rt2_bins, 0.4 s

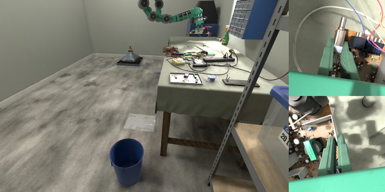R 585 175 865, 32 10 -94, 28 -96 0, 6. L 594 431 867, 37 13 -92, 33 -95 0, 14. Base. Camera 859 -1897 1118, -39 76 -52, 89 45 -1

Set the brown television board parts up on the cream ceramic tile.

0 130 133 128 128 128 131 254 127 133 128 128 128 129 255 128 128 128
